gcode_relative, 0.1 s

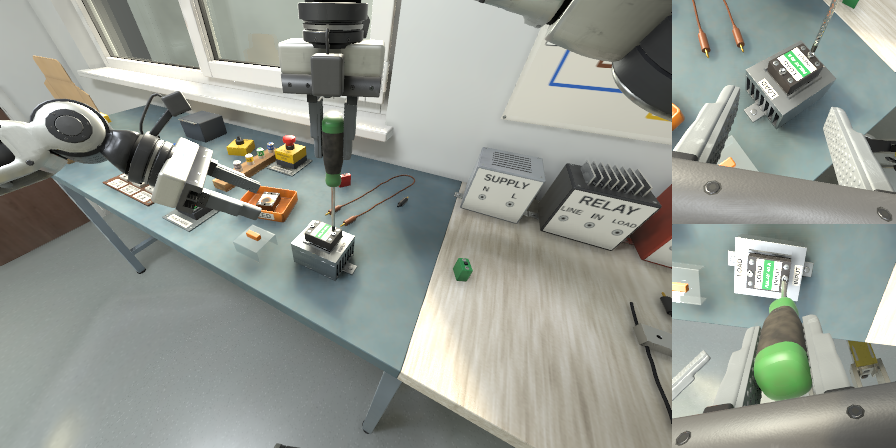R 445 48 249, 0 0 -100, -4 -100 0, 29. L 430 181 164, 28 -76 -59, -94 -35 0, 64. Base. Head 6 42. Camera 123 9 398, 74 8 -67, 11 -99 0

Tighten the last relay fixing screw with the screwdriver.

T1 G91 G1 X-0.1 Y0.2 Z-0.6 A-0.2 B0.0 C6.5 S18.9
